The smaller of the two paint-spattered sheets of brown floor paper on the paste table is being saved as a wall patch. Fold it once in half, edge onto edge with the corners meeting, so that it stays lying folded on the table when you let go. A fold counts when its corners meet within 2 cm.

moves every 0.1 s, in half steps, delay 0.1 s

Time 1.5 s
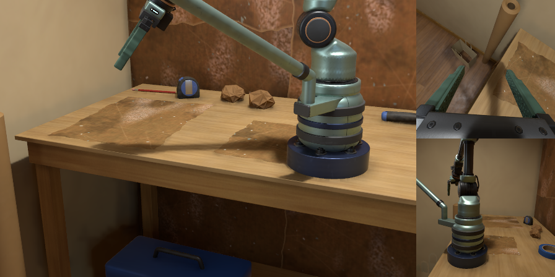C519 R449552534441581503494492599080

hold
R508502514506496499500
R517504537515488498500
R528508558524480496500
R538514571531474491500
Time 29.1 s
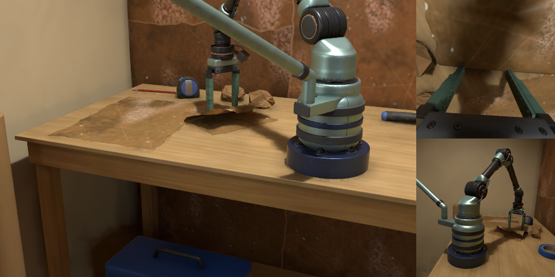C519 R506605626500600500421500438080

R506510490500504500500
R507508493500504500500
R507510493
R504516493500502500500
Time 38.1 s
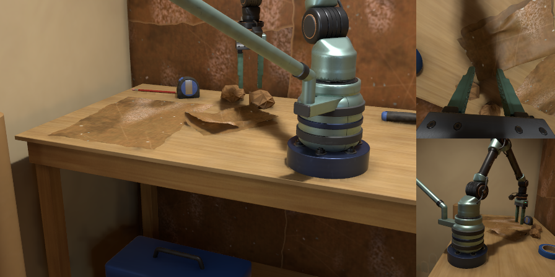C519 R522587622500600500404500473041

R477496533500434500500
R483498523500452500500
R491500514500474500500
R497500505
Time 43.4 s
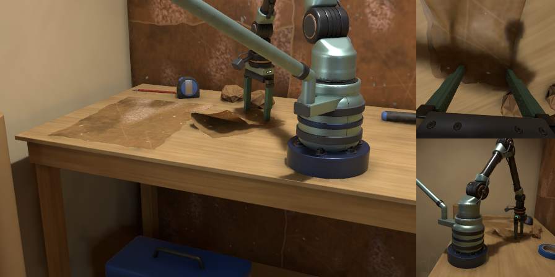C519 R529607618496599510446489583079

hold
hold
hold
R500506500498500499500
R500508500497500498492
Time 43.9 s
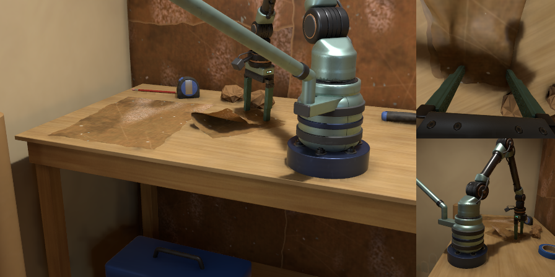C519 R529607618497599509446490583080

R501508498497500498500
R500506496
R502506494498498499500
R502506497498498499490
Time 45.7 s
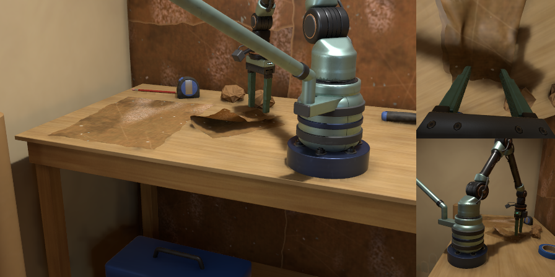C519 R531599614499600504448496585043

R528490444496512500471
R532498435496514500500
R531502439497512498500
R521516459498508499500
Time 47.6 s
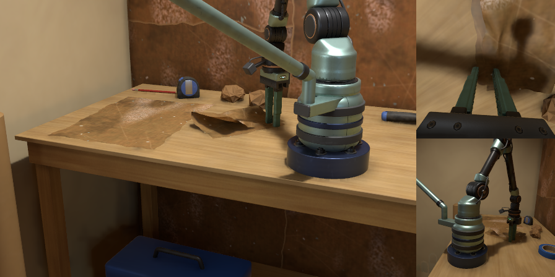C519 R539608599500600501456499590022

R504508490498500499497
R504508490498500499490
R504508490
R504508490498500499503
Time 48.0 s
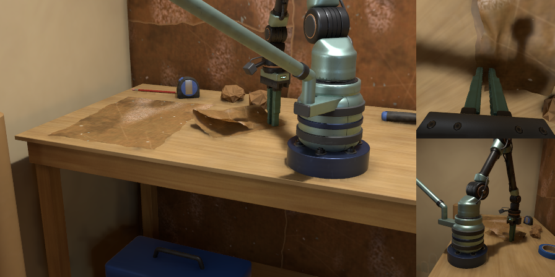C519 R539608599500600501456499590010

R504508490
hold
hold
hold
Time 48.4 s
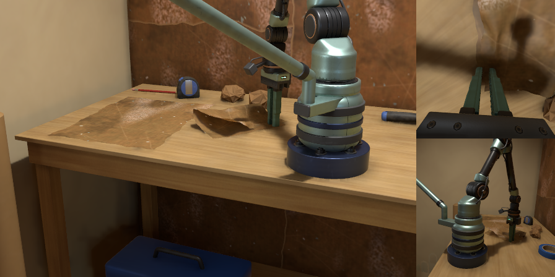C519 R539608598500600502456498590013

hold
hold
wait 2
R502506494486500496500
R503504492476500492506
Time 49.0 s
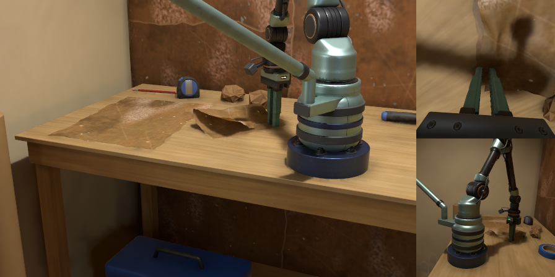C519 R539608598501600496456504590013

R503504492482500495500
R504506490492500497500
R504508493502500501500
R503510492508500503500
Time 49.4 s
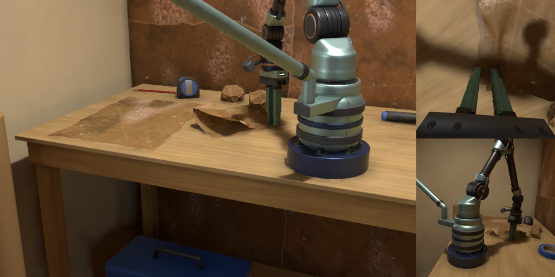C519 R539608598502600493456508589019

R502512494512500503500
R502512494512500503500
R503510492506500502500
hold
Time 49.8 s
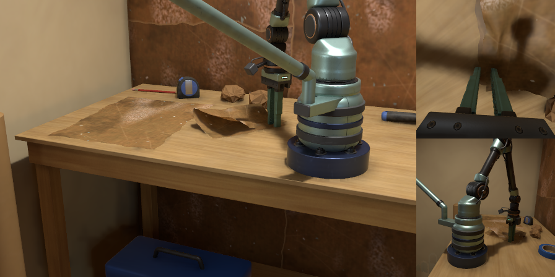C519 R539608597499600502456498590018

hold
hold
R504508490
R506508487498500499494
R507508485
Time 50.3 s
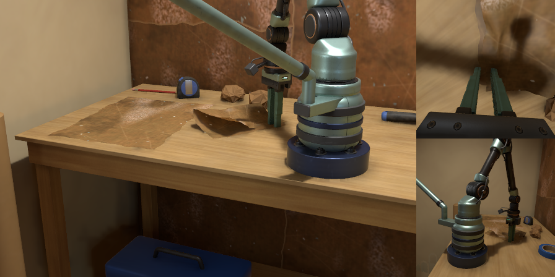C519 R540608597499600502456498590019

R507508485
R506508487498500499492
R505508489498500499497
R505508489498500499503
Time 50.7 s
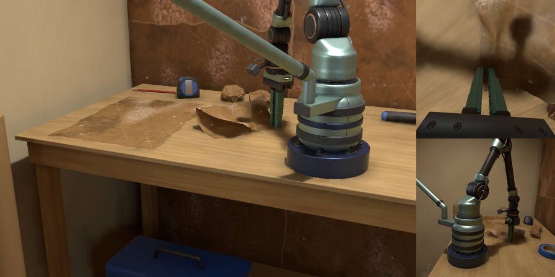C519 R541608595499600502456498590008

R506508487
hold
hold
hold
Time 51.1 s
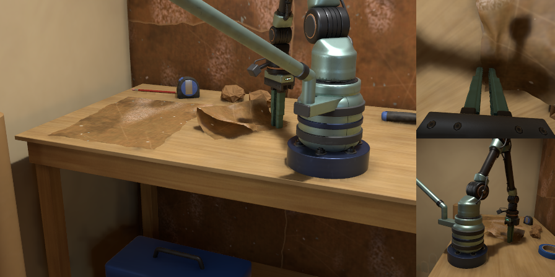C519 R541608594499600502456498590011

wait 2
R502508494486500496500
R502506494472500492500
R502504494469500490500
R502504494472500492497
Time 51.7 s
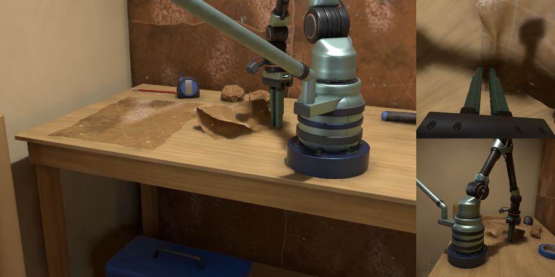C519 R541607594504599488456512589012

R502506497482500495500
R503508499492500497488
R502510501500500500500
R500508504506500502500
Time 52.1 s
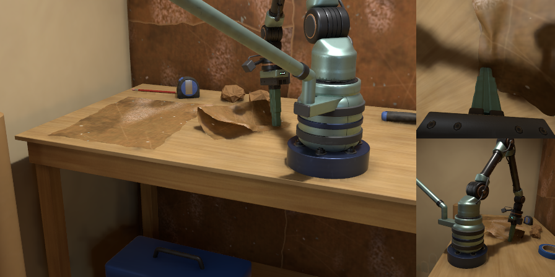C519 R541608594506598482456519588000

hold
hold
hold
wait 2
R500510500517500506500
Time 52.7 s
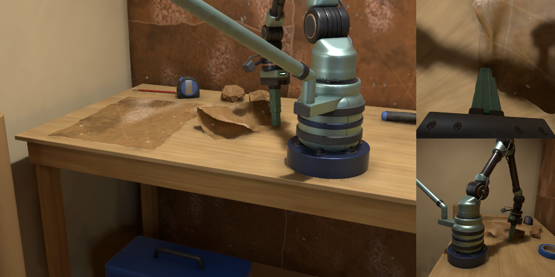C519 R541608595505599484457516589000

R502512501534500510500
R502510501536500511500
R502508501530500509500
R499506502518500505500
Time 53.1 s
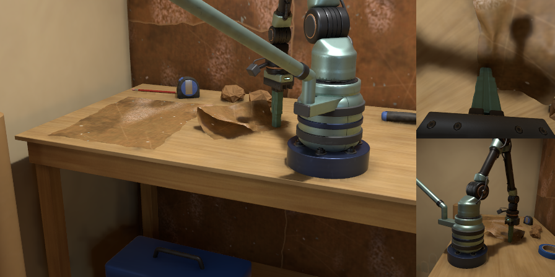C519 R541608595498600508456492589000

R498508503508500503514
R496508510
R493508515500500500534
R494508513494500498500
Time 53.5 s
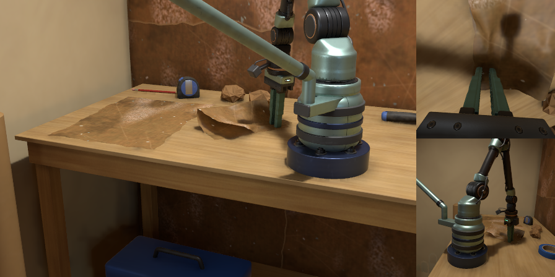C519 R539607597497600509456491589033

R493510512492500497522
R490508520496500500500
R491510514496500500500
R493508512500500500500
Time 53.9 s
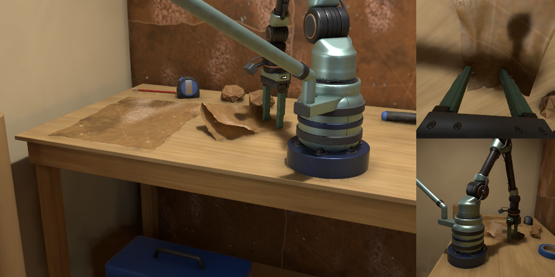C519 R538608600499600504456496590055

hold
hold
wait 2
R498508503498500499500
R499508502492500497500
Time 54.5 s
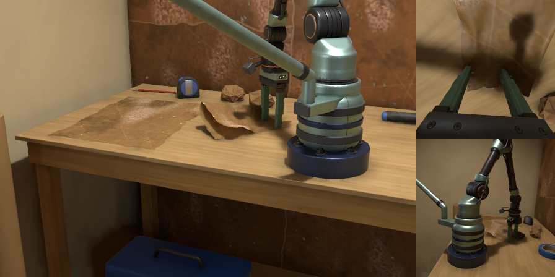C519 R538608600500600502456498590055

R499506502488500497500
R499504502486500496490
R497506505489500495490
R496508510492500497490
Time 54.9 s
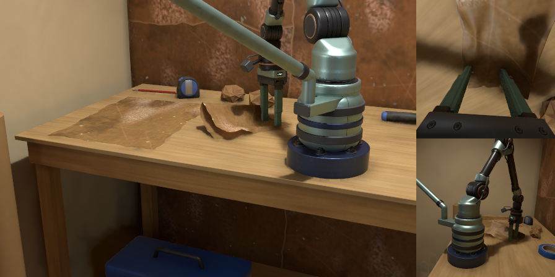C519 R537607602502600493456507589044

R494508513492500497490
R492508516492500497490
R489510517492500497490
R491510514492500497490
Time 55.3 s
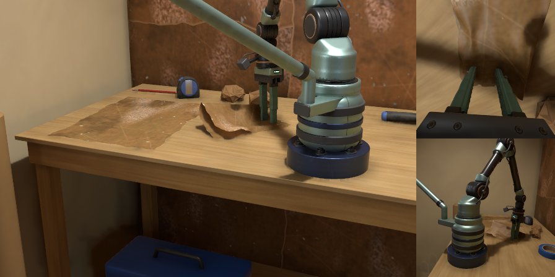C519 R536607605504599489456512589026

R495510508494500498490
R498510503497500498490
R500510500498500499490
R502510497498500499494
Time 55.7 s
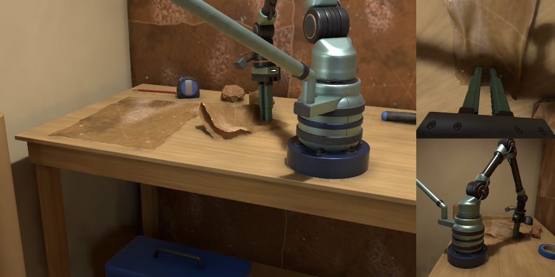C519 R535607606504599487456513589012

hold
R503508495498500499503
hold
hold
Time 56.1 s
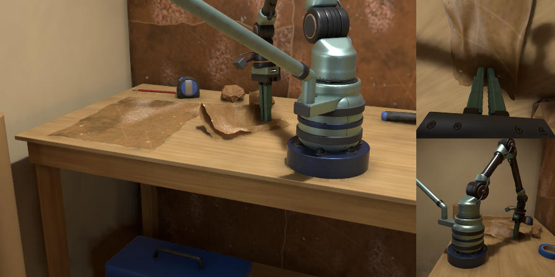C519 R535608606504599487456513589009

R502510497511500505500
R502512497524500508500
R500510496530500509500
R501508498528500508505
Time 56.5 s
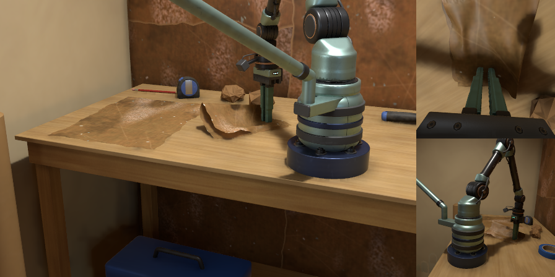C519 R535608606499600502456497590009

R500506500517500506500
R500508500508500503512
R497508505
R498510503498500499511
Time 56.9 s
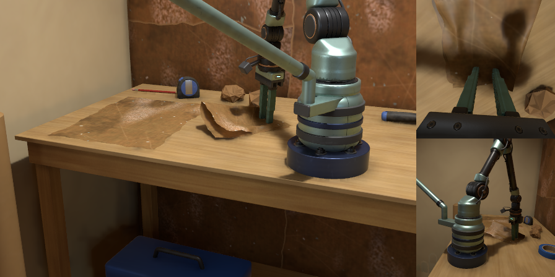C519 R534607608496599511456488589034

R497510508
R497510505497500498509
R496510510
R496510507498500499500
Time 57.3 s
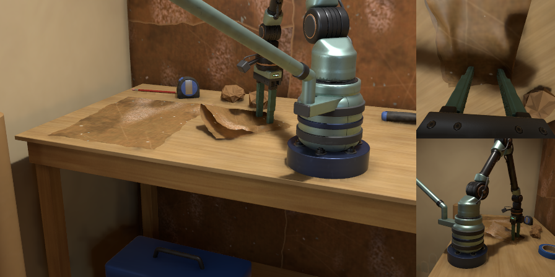C519 R534607609497600507456492589044

R496508507
hold
hold
hold
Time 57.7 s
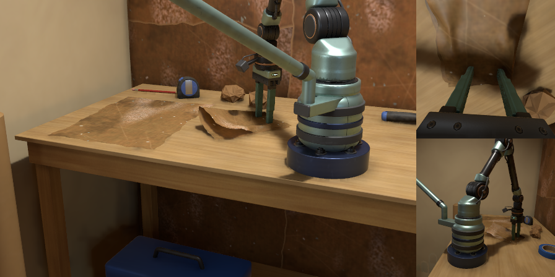C519 R534607609498600507456493589045

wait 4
R497508508502500501508
R495508511502500501516
R495508508500500500500
R497510505498500499509
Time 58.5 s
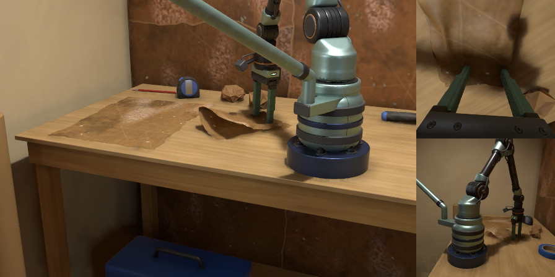C519 R533607611498600506456493589060

R495508508
R495508508500500500500
R496508507500500500500
hold
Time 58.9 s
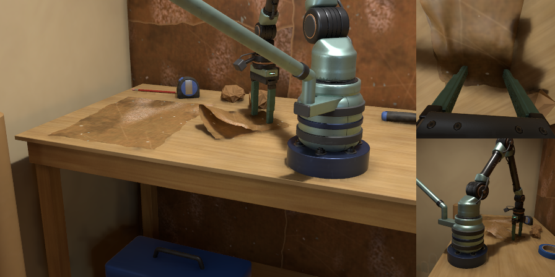C519 R532608612499600504456496589068

hold
hold
hold
hold
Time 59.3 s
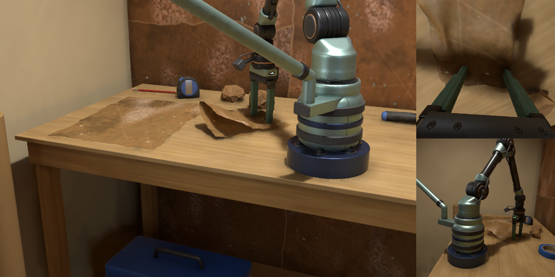C519 R532608612499600503455496589069

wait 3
R498508503500500500503
R497510505497500498500
R498510506496500500500
R499512502496500500500
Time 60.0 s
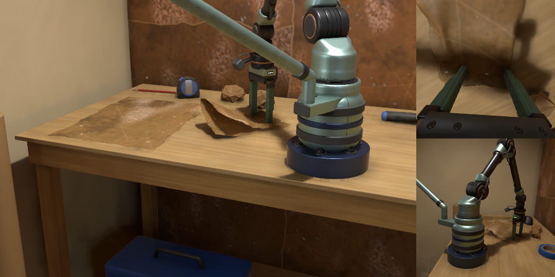C519 R532608613500600500455499589071

hold
R501510498
R501504498
R501494498498502499500
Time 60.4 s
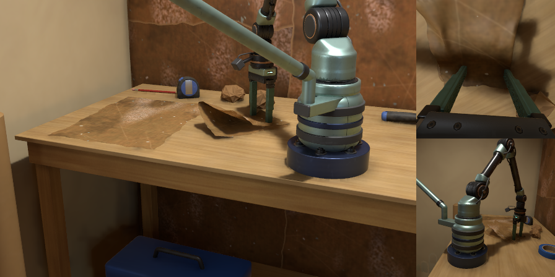C519 R532608613500600500455500590072

R501478498
R498464496500500500500
R488456490500496500500
R478454479500492500500
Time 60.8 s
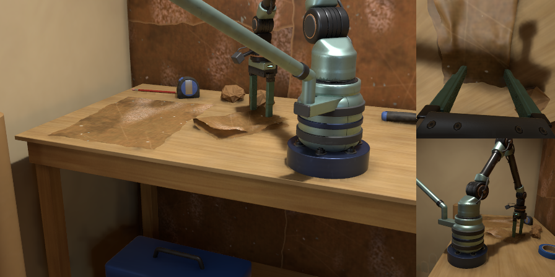C519 R531601612500600501455499589072

R474454474498490499500
R475458475498492499500
R485474483500494500500
hold
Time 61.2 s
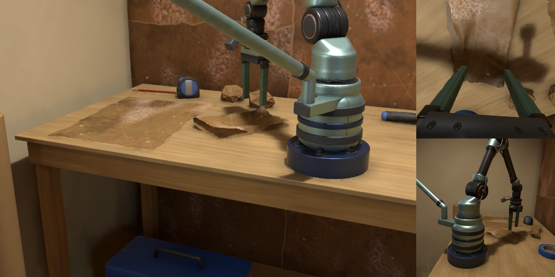C519 R526593607500600500450500586072

hold
hold
R480502490
R460502477500500500495
R441502465
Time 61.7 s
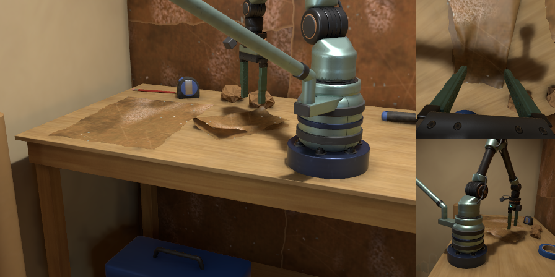C519 R522593604500600500449500586072

R428502460502500501492
R422504455
R425504458
R437504465
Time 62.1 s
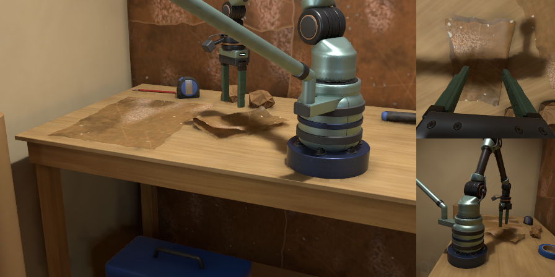C519 R507594596499600501449499586064

R454502476502502501500
R475500487
hold
hold
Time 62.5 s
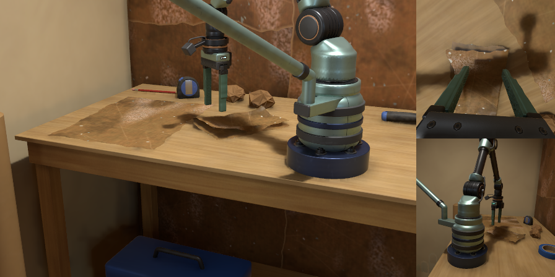C519 R499594592499600501450498587064

R500500500
R498502499498498499500
R490514501494498494500
R483524501489498491500
R482530503489498488500
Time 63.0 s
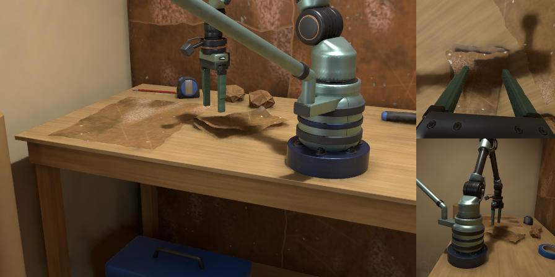C519 R498596592502600498449502586064

R486532503490500489500
R492530505
R494528506
R497528505502500504500
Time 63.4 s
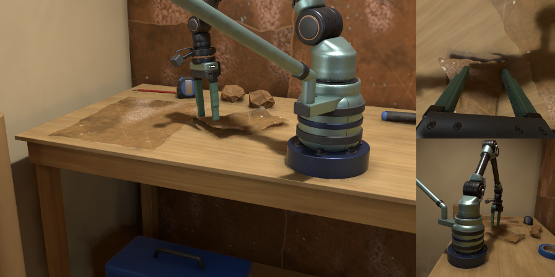C519 R495603593508599492449510586064

R498526503506500506500
R501522503506500506500
R499518502506500506500
R500510500
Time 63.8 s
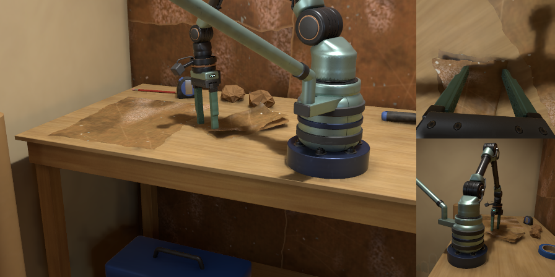C519 R494607593504600496449505586063

hold
hold
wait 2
R501508498498500499497
hold
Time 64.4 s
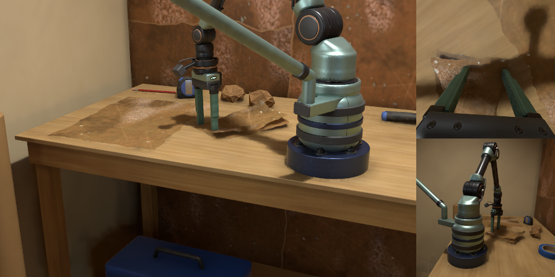C519 R494608593502600498449503586063

R501502498
R504492498
R506474502
R514458509
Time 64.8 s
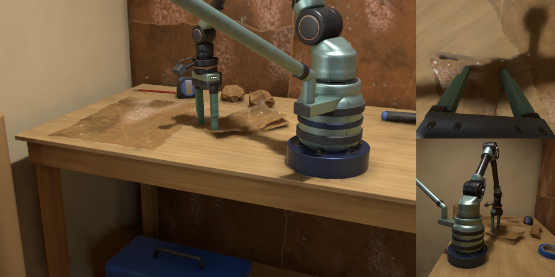C519 R495605593503600497449504586060

R525460513
R538472519
R536486518
R517494511
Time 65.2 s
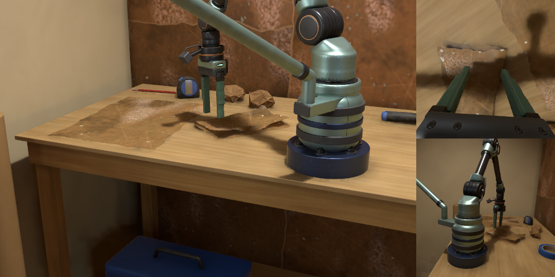C519 R501599597503600497449504586060

hold
hold
hold
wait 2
R500518500
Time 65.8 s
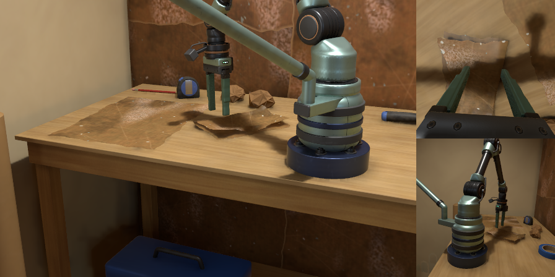C519 R502599597503600497449504586060

R501534498
R501538498
R500536500
R500528500500500500500
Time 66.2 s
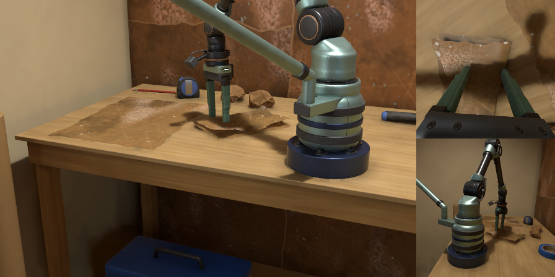C519 R502606597503600497449504586060

R500516500
R505490503500500500503
R513474506
R531474515
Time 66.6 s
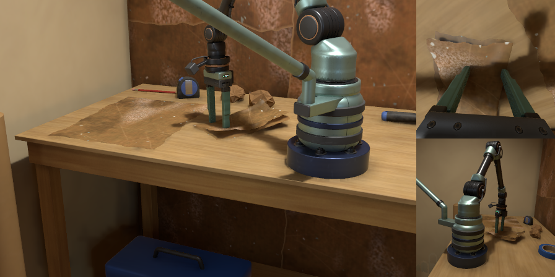C519 R503606598502600497449504586062

R544488520
R534510517
R515526510500500500500
R503528502
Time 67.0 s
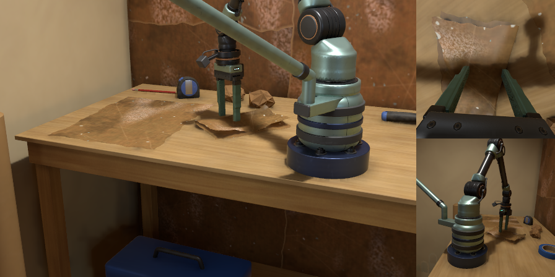C519 R510605601502600497449504586063

R502518501
R503492502
R511474505498500499500
R529472514
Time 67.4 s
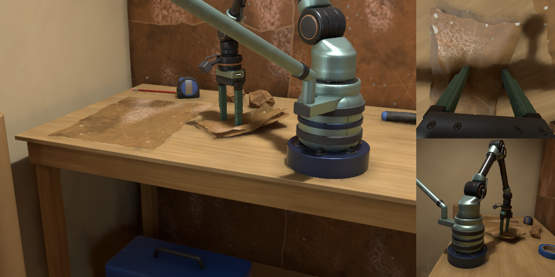C519 R511605602502600497449504586063

R543488522
R533510519
R515526510500500500500
R505528503
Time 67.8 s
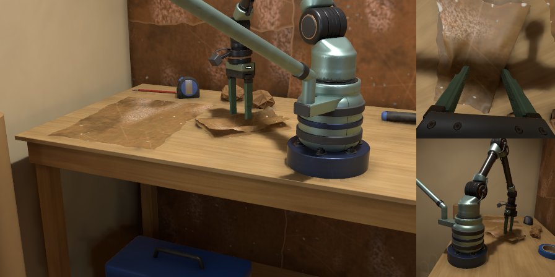C519 R518606606502600496449504586063

R502516501
R503488502500500500497
R511468505
R526470514
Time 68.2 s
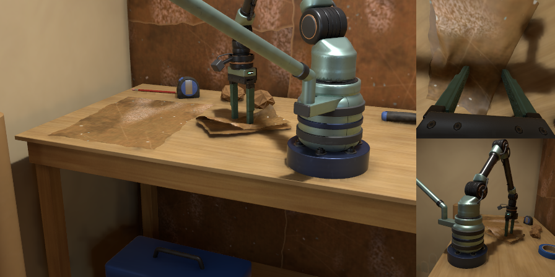C519 R519606606502600496449504586062

R538486522
R532512517
R514532509500500500500
R503532502
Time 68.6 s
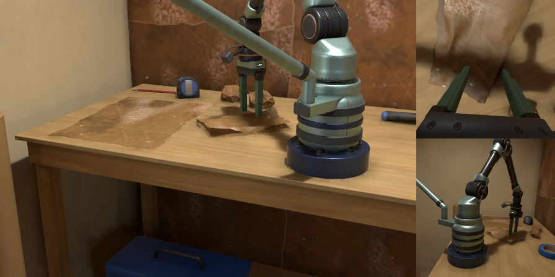C519 R525606610502600496449504586060

R502516501500500500503
R505474503
R515442510
R540450523
